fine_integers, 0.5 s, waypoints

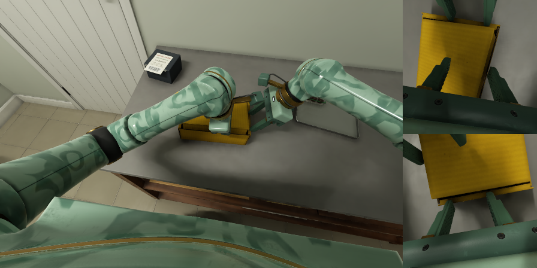R 481 -117 82, -1 44 -90, 100 5 1, 55. L 449 -30 106, 33 -25 -91, -94 -2 -34, 64. Base. Head 8 61. Camera 155 9 535, 48 7 -87, 14 -99 0
48147,-11655,8244,-19134,-20208,-4560,5535,44897,-2969,10583,-21074,21466,-6419,6442,0,0,0,1411,10613

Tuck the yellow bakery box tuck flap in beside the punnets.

48180,-11653,7397,-19205,-20231,-4327,5530,45052,-2985,10624,-20970,21365,-6539,6442,10,7,-3,1371,10600
